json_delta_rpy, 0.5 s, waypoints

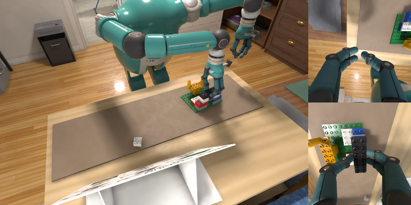R 519 82 880, 4 0 -100, 100 5 4, 25, tips 0 -21 144, 12 21 146, -12 21 146. L 414 311 940, 1 0 -100, 0 -100 0, 7, tips 0 12 145, 12 -11 147, -12 -12 147. Base. Camera 1004 -380 1436, -67 26 -70, 41 91 -5

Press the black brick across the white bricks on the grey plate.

{"right": {"position": {"x": 0.1, "y": 0.0, "z": 1.9}, "rotation": {"roll": -0.2, "pitch": 0.3, "yaw": 0.0}, "grip": 0.23, "thumb": {"thumb_x": 0.0, "thumb_y": -2.7, "thumb_z": 0.2}, "index": {"index_x": 0.0, "index_y": 2.4, "index_z": 0.4}, "middle": {"middle_x": 0.0, "middle_y": 2.4, "middle_z": 0.4}}, "left": {"position": {"x": 0.9, "y": 0.3, "z": 0.2}, "rotation": {"roll": -0.1, "pitch": 0.0, "yaw": 0.0}, "index": {"index_x": 0.0, "index_y": -0.7, "index_z": 0.3}, "middle": {"middle_x": 0.0, "middle_y": -0.5, "middle_z": 0.3}}, "base": {"forward": -0.1, "left": -0.1, "turn_left": 0.0}}
